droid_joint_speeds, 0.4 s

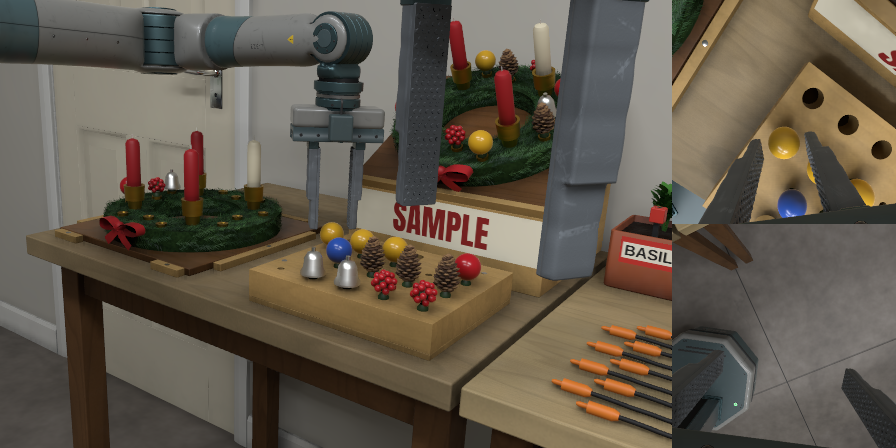R joints -19 125 25 120 -60 76 -140, 456 -394 269, 0 0 -100, 0 -100 0, 128. L joints 85 40 -84 98 -93 93 -46, 628 219 92, -1 0 -100, 97 -23 -1, 46. Torso joints 617. Base. Camera 244 -697 358, 38 89 -26, 92 -38 4

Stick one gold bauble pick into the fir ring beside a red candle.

[0.00, 0.00, 0.00, 0.00, 0.00, 0.00, 0.00, 0.00, -0.06, 0.00, -0.02, -0.01, -0.05, -0.05, 0.00, 0.64, 0.000, 0.000, 0.000, 0.000]
